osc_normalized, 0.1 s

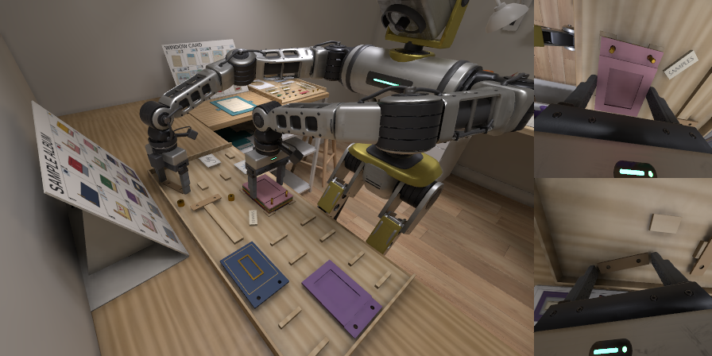R 597 -294 21, 0 0 -100, -36 93 0, 92. L 397 -105 40, 0 0 -100, 100 4 0, 84. Base. Camera 726 324 472, -49 -64 -59, -80 60 2

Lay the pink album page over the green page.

[0.000, 0.000, 0.000, 0.000, 0.000, 0.000, -0.48, 0.001, 0.000, -0.003, 0.000, 0.000, 0.000, -0.81, 0.000, 0.000, 0.000]
